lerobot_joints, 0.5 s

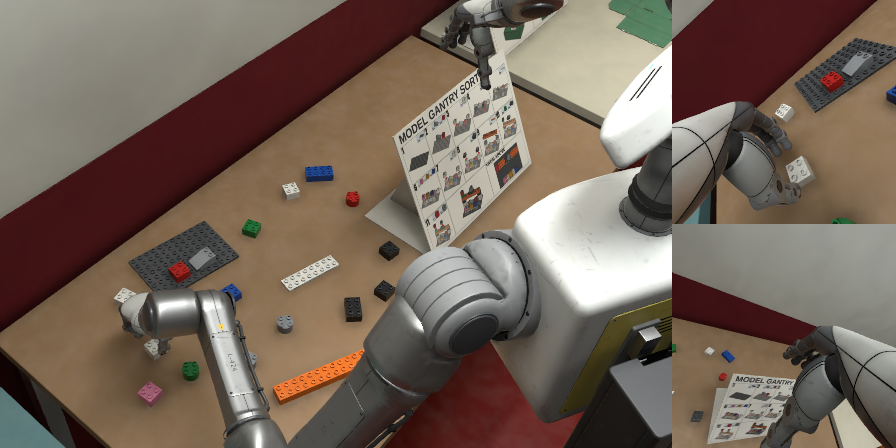R joints 92 50 -58 110 -110 96 -104, 559 -53 501, 0 0 -100, 100 0 0, 104, tips 9 -10 133, 25 112 135, 7 113 135, -11 113 131. L joints -7 33 4 102 19 -60 25, 493 549 51, 0 0 -100, -94 -35 0, 44, tips 14 -20 134, 26 -80 136, 7 -81 135, -11 -44 71. Torso joints 930. Base. Camera -386 624 1306, 61 -30 -74, -37 -93 7
{"right_j1.pos": 91.7, "right_j2.pos": 49.6, "right_j3.pos": -57.7, "right_j4.pos": 110.2, "right_j5.pos": -110.3, "right_j6.pos": 96.5, "right_j7.pos": -103.6, "right_grip.pos": 100, "right_thumb_x.pos": 8.8, "right_thumb_y.pos": -9.9, "right_thumb_z.pos": 133.1, "right_index_x.pos": 24.9, "right_index_y.pos": 112.2, "right_index_z.pos": 134.9, "right_middle_x.pos": 6.5, "right_middle_y.pos": 112.7, "right_middle_z.pos": 135.3, "right_ring_x.pos": -11.4, "right_ring_y.pos": 113.1, "right_ring_z.pos": 131.4, "left_j1.pos": -7.4, "left_j2.pos": 32.9, "left_j3.pos": 4.2, "left_j4.pos": 101.8, "left_j5.pos": 18.8, "left_j6.pos": -60.3, "left_j7.pos": 24.8, "left_grip.pos": 43, "left_thumb_x.pos": 13.6, "left_thumb_y.pos": -20.2, "left_thumb_z.pos": 134.0, "left_index_x.pos": 26.0, "left_index_y.pos": -80.4, "left_index_z.pos": 135.6, "left_middle_x.pos": 6.6, "left_middle_y.pos": -80.6, "left_middle_z.pos": 135.0, "left_ring_x.pos": -10.8, "left_ring_y.pos": -43.6, "left_ring_z.pos": 71.0, "t1.pos": 930.3, "forward.pos": 0.0, "left.pos": 0.0, "turn_left.pos": 0.0}

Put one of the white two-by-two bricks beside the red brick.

{"right_j1.pos": 91.7, "right_j2.pos": 49.6, "right_j3.pos": -57.7, "right_j4.pos": 110.3, "right_j5.pos": -110.3, "right_j6.pos": 96.5, "right_j7.pos": -103.6, "right_grip.pos": 100, "right_thumb_x.pos": 8.8, "right_thumb_y.pos": -9.9, "right_thumb_z.pos": 133.1, "right_index_x.pos": 24.9, "right_index_y.pos": 112.2, "right_index_z.pos": 134.9, "right_middle_x.pos": 6.5, "right_middle_y.pos": 112.7, "right_middle_z.pos": 135.4, "right_ring_x.pos": -11.4, "right_ring_y.pos": 113.0, "right_ring_z.pos": 131.4, "left_j1.pos": -7.1, "left_j2.pos": 31.3, "left_j3.pos": 3.2, "left_j4.pos": 97.6, "left_j5.pos": 17.5, "left_j6.pos": -56.4, "left_j7.pos": 24.0, "left_grip.pos": 25, "left_thumb_x.pos": 15.2, "left_thumb_y.pos": -27.8, "left_thumb_z.pos": 134.0, "left_index_x.pos": 26.0, "left_index_y.pos": -68.5, "left_index_z.pos": 135.6, "left_middle_x.pos": 6.9, "left_middle_y.pos": -71.3, "left_middle_z.pos": 135.0, "left_ring_x.pos": -10.8, "left_ring_y.pos": -43.5, "left_ring_z.pos": 71.1, "t1.pos": 930.3, "forward.pos": 0.0, "left.pos": 0.0, "turn_left.pos": 0.0}
